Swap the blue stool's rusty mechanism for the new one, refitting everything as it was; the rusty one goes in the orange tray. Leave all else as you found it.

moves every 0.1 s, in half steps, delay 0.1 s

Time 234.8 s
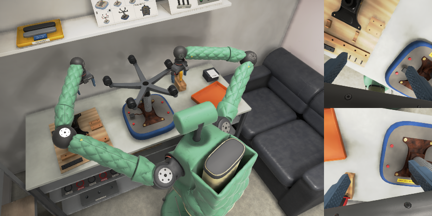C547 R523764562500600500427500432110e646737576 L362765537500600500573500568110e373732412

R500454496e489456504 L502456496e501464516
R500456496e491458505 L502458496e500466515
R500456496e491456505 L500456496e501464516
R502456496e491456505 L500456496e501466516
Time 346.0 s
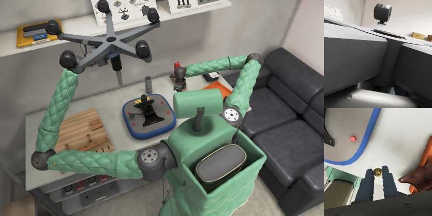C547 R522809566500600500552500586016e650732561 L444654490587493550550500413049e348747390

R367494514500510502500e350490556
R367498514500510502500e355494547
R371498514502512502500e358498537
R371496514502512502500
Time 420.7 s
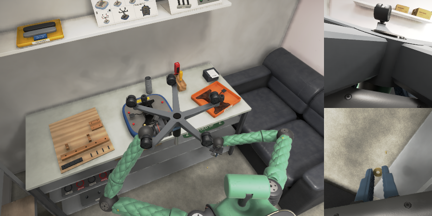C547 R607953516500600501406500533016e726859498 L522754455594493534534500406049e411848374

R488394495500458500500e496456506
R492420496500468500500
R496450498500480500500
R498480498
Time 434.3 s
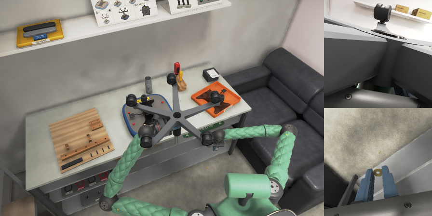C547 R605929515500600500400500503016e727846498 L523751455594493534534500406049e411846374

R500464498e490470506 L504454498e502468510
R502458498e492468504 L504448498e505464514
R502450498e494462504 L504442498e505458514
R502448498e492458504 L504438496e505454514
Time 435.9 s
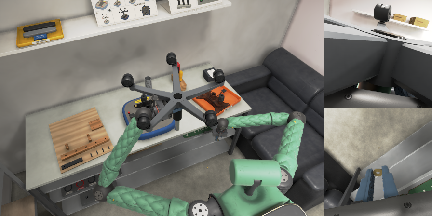C547 R605892515500600500400500503016e727810498 L522714455594493534534500406049e411810375

R502450498e490458506 L502440496e505456512
R502454498e490460506 L502444496e504458510
R502452500e490458506 L504444498e505456512
R502454498e490460506 L504446498e505458512
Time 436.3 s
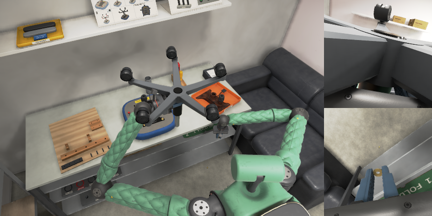C547 R605882515500600500400500503016e727800498 L522704455594493534534500406049e411800375

R502452498e490460506 L504444498e505456512
R502454498e490460506 L504444498e505456512
R502454498e490462506 L504444496e505460514
R500454498e490462506 L504444498e505460514
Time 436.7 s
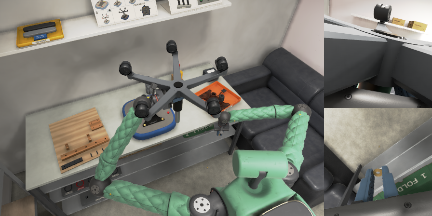C547 R605873515500600500400500503016e728791498 L523695455594493534534500406049e411791374

R502452500e490460506 L504442498e505458514
R502454500e490460506 L504444496e504456510
R502452498e490458506 L504444496e504456510
R502450498e490456506 L504440496e505454512
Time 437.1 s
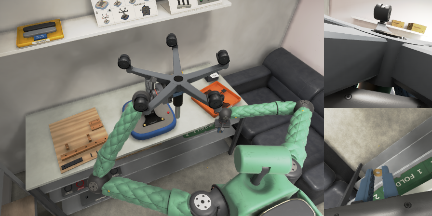C547 R605863515500600500400500503016e728782498 L522686455594493534534500406049e411781375

R502452498e490458506 L504442498e505456514
R502452498e488458507 L502442498e505456514
R502452498e488458507 L504442498e505456512
R502450498e488458507 L504442498e503456512
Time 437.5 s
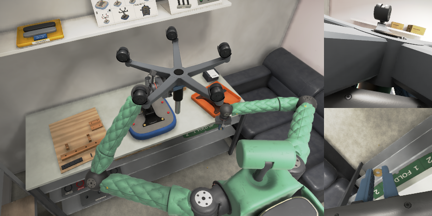C547 R605855515500600500400500503016e728772498 L522677455594493534534500406049e411771375

R502458498e490466506 L504450496e505464514
R502458498e490466506 L504450496e505464514
R502456500e488462507 L504446498e505460512
R502452498e488458507 L504442496e505456514
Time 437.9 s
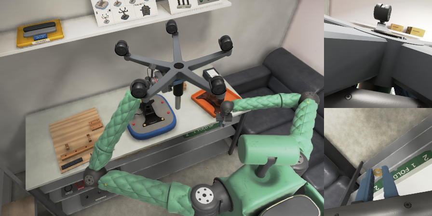C547 R605844515500600500400500503016e728763498 L522667455594493534534500406049e411762374

R502454498e488460507 L504444496e505458512
R502456498e488460507 L504448496e502458510
R502464498e488464509 L504454498e504464510
R502470498e488472509 L504462498e504472510
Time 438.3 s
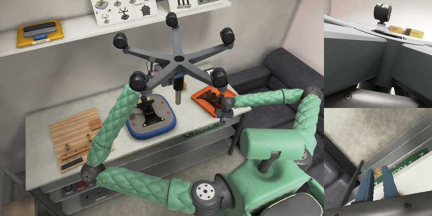C547 R605836515500600500400500503016e728753498 L522659455594493534534500406049e411753374

R502478498e488480507 L502468498e503480512
R502484498e488490507 L504476498e503490514
Re490498508 L504478498e502498510
Re490502506 Le505498516
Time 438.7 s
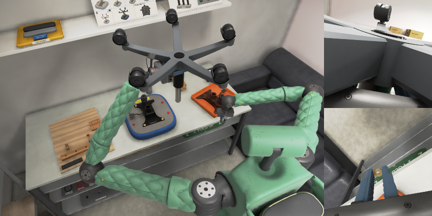C547 R605832515500600500400500503016e727748498 L522654455594493534534500406049e411748374

hold
hold
hold
hold
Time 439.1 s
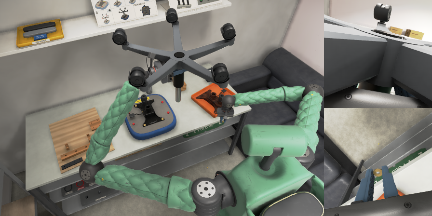C547 R605832515500600500400500503016e727748498 L522654455594493534534500406049e411748374

B501501500
B504502501
L502488498 B508503503
B511505504
B515507505
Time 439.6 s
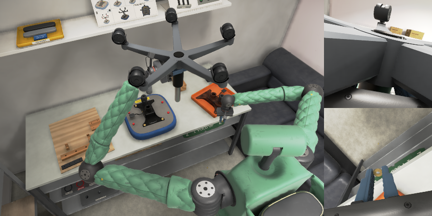C547 R603831516499600500400499502016e725748500 L521654456594493534534500406049e410748374

B519508507
B521509508
B524511509
R504494496 B527512510
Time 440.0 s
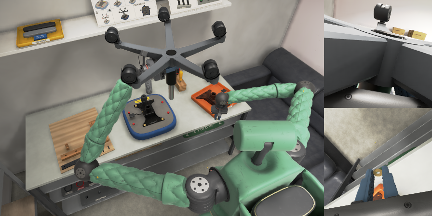C547 R593832522500600500400500500016e716748508 L513654461593493536536500407049e403748376

B529513510
B531514511
B533515512
B534515512
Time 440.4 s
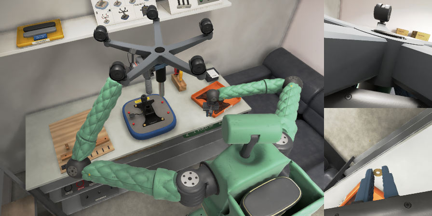C547 R578832531500600500400500497016e702748520 L500654466592493539539500408049e392748379

B535516512
B536516513
B536516513
B536517513
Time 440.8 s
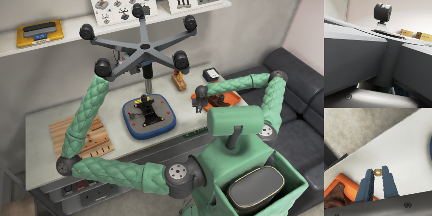C547 R560832541500600500400500494016e683748535 L483654474590493542542500409049e379748382

B535517513
B534515513
B533514512
B531514511
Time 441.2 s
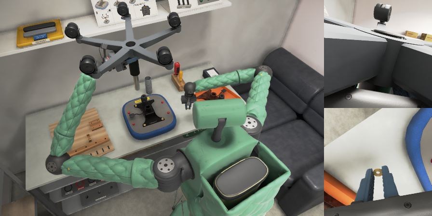C547 R540832550500600500401500490016e664748549 L466654480589493546546500411049e366748385

B528513510
B526512509
B523510508
B521509508
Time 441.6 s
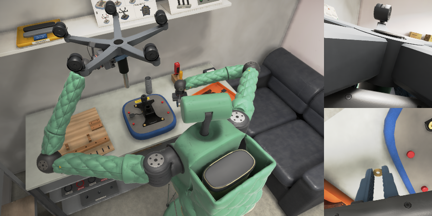C547 R524832557500600500401500487016e648748560 L452654485587493548548500413049e355748387

B517508507
B513506505
B510504503
B507503502
